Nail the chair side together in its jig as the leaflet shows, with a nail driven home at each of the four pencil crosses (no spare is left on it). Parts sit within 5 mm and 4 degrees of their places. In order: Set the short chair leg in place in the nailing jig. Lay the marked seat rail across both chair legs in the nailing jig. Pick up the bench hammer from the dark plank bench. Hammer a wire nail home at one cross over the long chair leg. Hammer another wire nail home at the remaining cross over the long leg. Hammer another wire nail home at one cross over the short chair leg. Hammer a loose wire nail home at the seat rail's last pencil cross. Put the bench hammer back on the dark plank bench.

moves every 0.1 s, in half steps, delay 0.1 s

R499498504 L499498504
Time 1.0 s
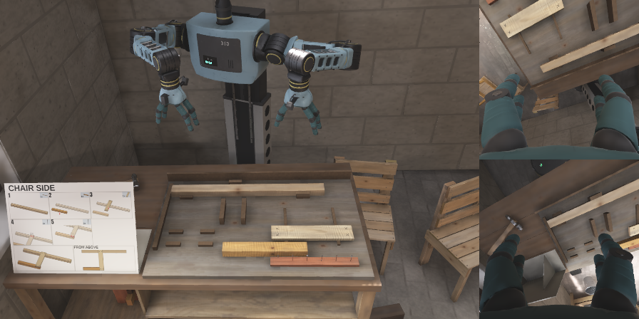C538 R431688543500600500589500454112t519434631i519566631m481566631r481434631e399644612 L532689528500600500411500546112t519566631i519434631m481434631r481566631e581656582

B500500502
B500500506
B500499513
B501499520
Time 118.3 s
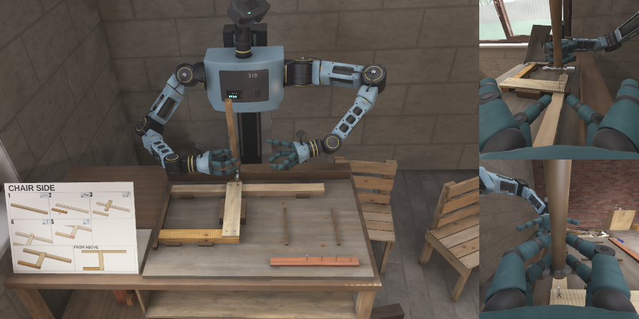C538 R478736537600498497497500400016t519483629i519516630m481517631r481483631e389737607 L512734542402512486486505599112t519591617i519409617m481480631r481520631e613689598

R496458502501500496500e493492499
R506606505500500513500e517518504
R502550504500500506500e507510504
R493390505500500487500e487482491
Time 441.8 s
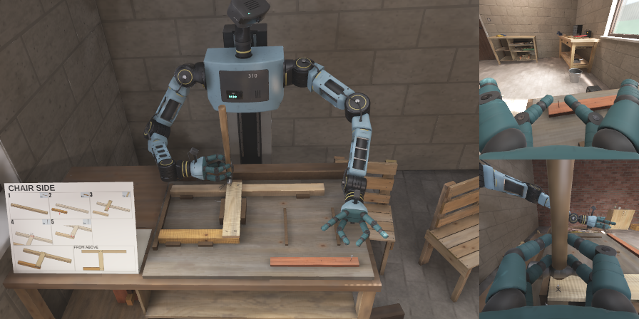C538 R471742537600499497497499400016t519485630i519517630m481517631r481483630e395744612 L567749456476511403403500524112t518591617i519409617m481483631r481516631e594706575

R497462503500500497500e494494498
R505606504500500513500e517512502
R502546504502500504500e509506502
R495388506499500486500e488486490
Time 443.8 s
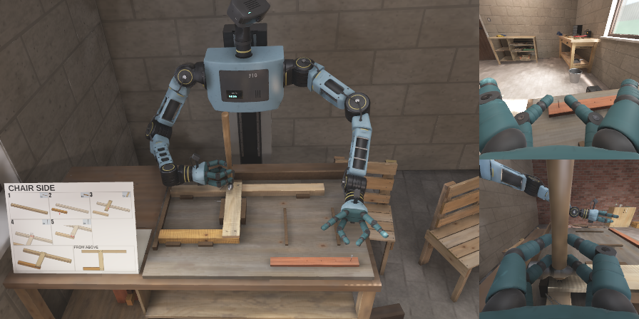C538 R472744537600499497497499400016t519485630i519517630m481517631r481483630e396745613 L567748456476511403403500524112t518591617i519409617m481483631r481516631e594706575

R497482500501500498500e495496493
R506640505501498517500e519514503
R502562504500500506500e506506502
R495392503499500486500
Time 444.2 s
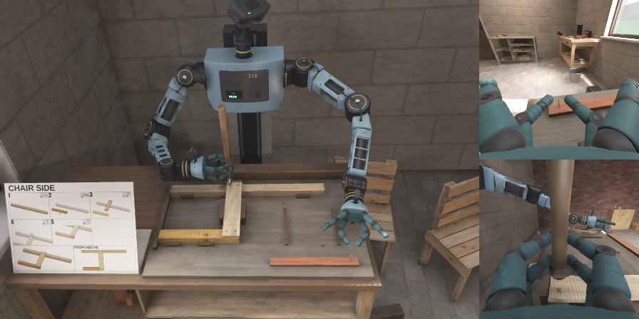C538 R471741537600499497497500400016t519485630i519517630m481517631r481483630e395744612 L567748456476511403403500524112t518591617i519409617m481483631r481516631e594706575

R497462503501500496500
R506606505500498513500
R503548505500500506500e506506502
R495388506500500487500e485484490
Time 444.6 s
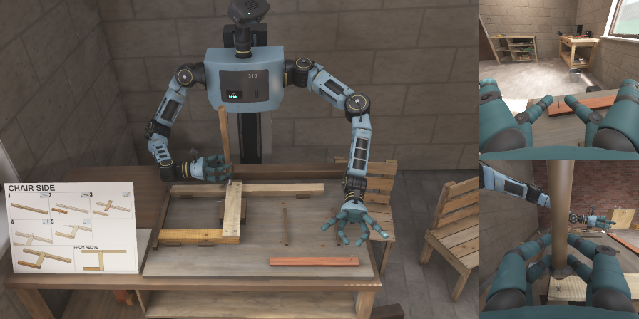C538 R472744537600499497497499400016t519484630i519517630m481517631r481483630e396745612 L567748456476511403403500524112t518591617i519409617m481483631r481516631e594706575

R497462503501500496500e493494496
R505606504500500513500e517512502
R502548504500500506500e509506502
R493388505500500487500e486486488
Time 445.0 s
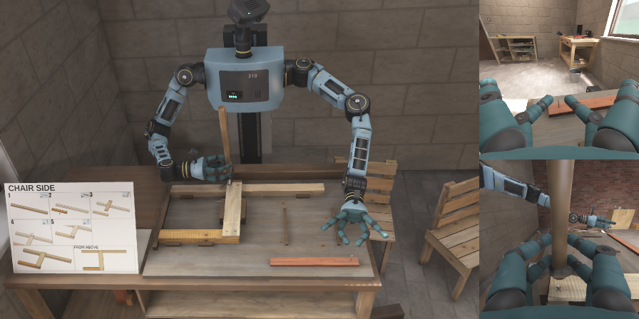C538 R471742537600499497497500400016t519485630i519517630m481517631r481483630e395744612 L567749456476511403403500524112t518591617i519409617m481483631r481516631e594706575

R497462503501500496500e494496495
R505608504500498513500e517512502
R502548504499498504500e509506502
R495388506499500486500
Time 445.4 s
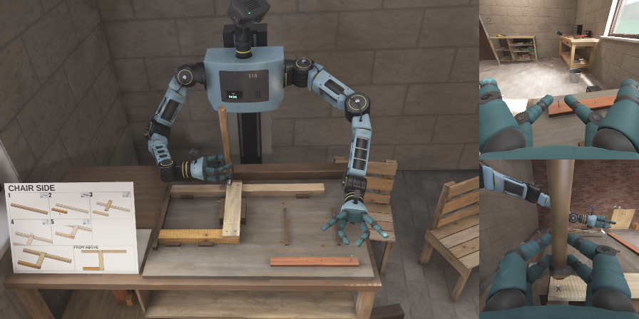C538 R471742536600499497497500400016t519485630i519517630m481517631r481483630e395744612 L567749456476511403403500524112t518591617i519409617m481483631r481516631e594706575

R497462503500500497500
R506606502501500514500
R502548504500500506500e506506502
R495388506499500486500e484484489
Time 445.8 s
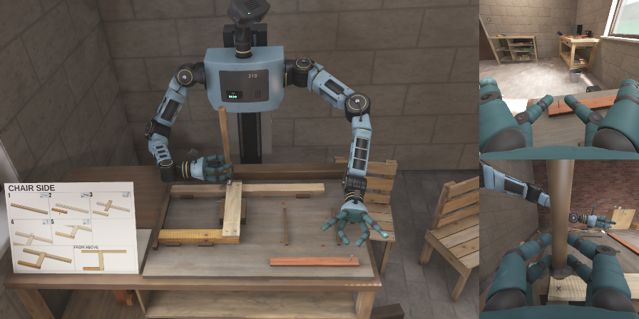C538 R472744536600499497497499400016t519484630i519517630m481517631r481483630e396745612 L567748456476511403403500524112t518591617i519409617m481483631r481516631e594706575

R497462503501500496500
R505606504500500513500
R502548504502500504500
R495388506499498486500e486484488
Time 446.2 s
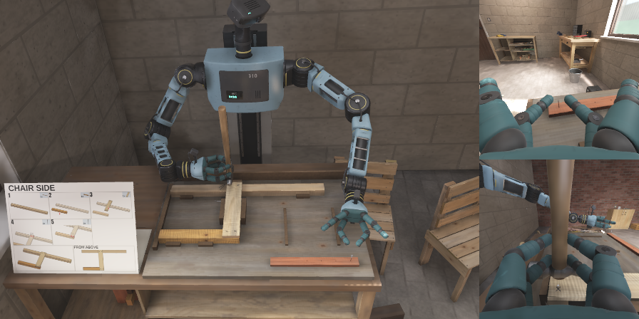C538 R471742536600499497497500400016t519485630i519517630m481517631r481483630e395745612 L567749456476511403403500524112t518591617i519409617m481483631r481516631e594706575

R497462503501498496500
R506606502500500513500
R502548504500500506500
R495388506499500489500e487484491
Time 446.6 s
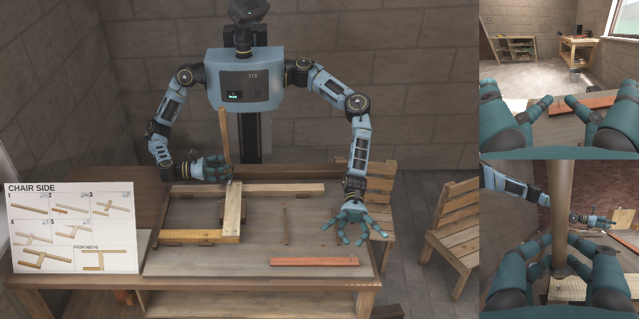C538 R472744536600498497497499400016t519484630i519517630m481517631r481483630e396745612 L567749456476511403403500524112t518591617i519409617m481483631r481516631e594706575

R497462503500500497500e493492496
R505606504500500513500e514510502
R502548504502500504500e506508502
R493388505500500487500e486486488
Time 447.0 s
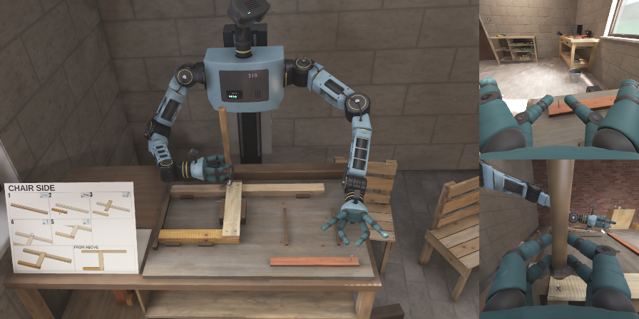C538 R472744536600499497497499400016t519484630i519517630m481517631r481483630e396745612 L567749456476511403403500524112t518591617i519409617m481483631r481516631e594706575

R497462503501500496500e495496496
R505606504500498513500e517512502
R503548505500498503500e509508502
R495388506499500486500
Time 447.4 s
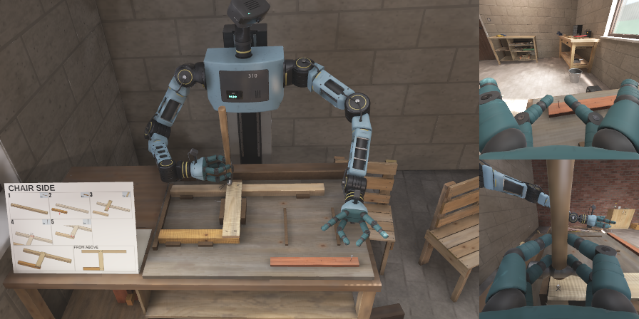C538 R471742536600499497497500400016t519485630i519517630m481517631r481483630e395744612 L567749456476511403403500524112t518591617i519409617m481483631r481516631e594706575

R497462503500500497500
R505606504501500514500
R502546504500500506500e507506501
R495386506499500486500e485484490
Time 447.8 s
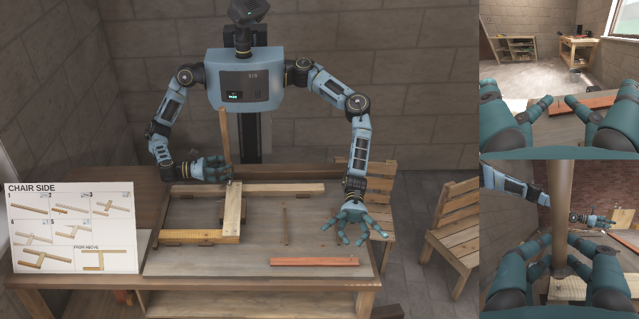C538 R471742536600499497497500400016t519485630i519517630m481517631r481483630e396745612 L567749456476511403403500524112t518591617i519409617m481483631r481516631e594706575

R497462503501500496500e493494496
R505608504500498513500e517512502
R502548504500498506500e509506502
R495388506499500486500e488486490
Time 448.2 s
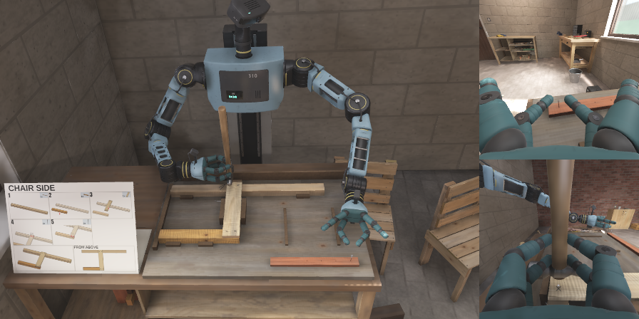C538 R471742536600499497497500400016t519485630i519517630m481517631r481483630e396745612 L567749456476511403403500524112t518591617i519409617m481483631r481516631e594706575

R499462502501500496500e494496498
R506606502500500513500e516512503
R502546504500500506500
R492388506500500487500
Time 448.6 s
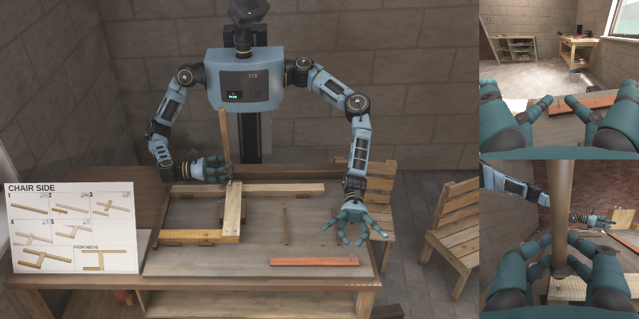C538 R472742536600499497497500400016t519485630i519517630m481517631r481483630e396745612 L567749456476511403403500524112t518591617i519409617m481483631r481516631e594706575

R497462503501500496500
R505606504500500513500e517510502
R503548505500500506500e506504502
R493376505499498486500e482482487
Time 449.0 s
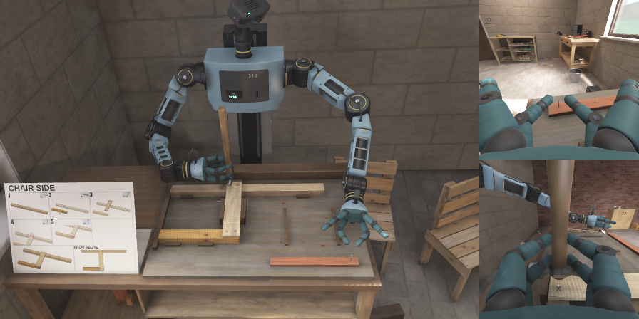C538 R471742536600499497497500400016t519485630i519517630m481517631r481483630e396745612 L567749456476511403403500524112t518591617i519409617m481483631r481516631e594706575

R495388506501498490500
R502500504499498504500
R505584507501500511500
R502580504
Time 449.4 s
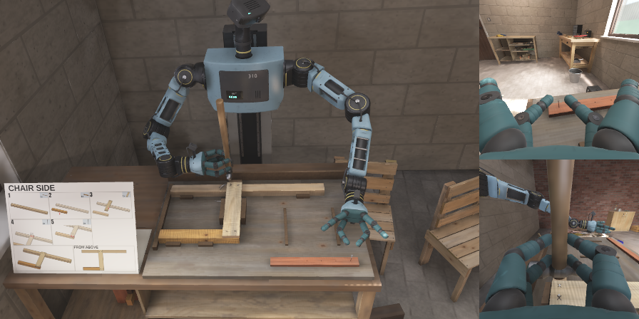C538 R471733537600497497497500400016t519485630i519517630m481517631r481483630e394743611 L567749456476511403403500524112t518591617i519409617m481483631r481516631e594706575

R500550503
R500526503
R500512503
hold
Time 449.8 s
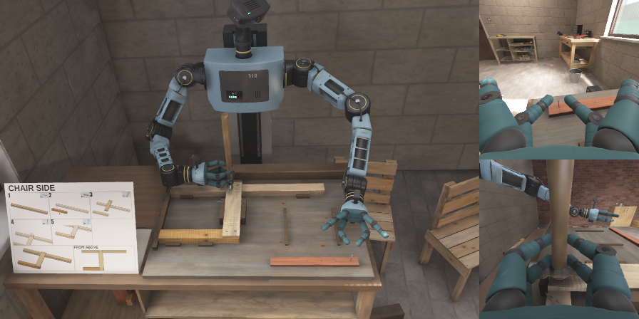C538 R472744537600499497497500400016t519485630i519517630m481517631r481483630e396745613 L567748456476511403403500524112t518591617i519409617m481483631r481516631e594706575

hold
hold
R494414500503500490500
R492362501506500484500
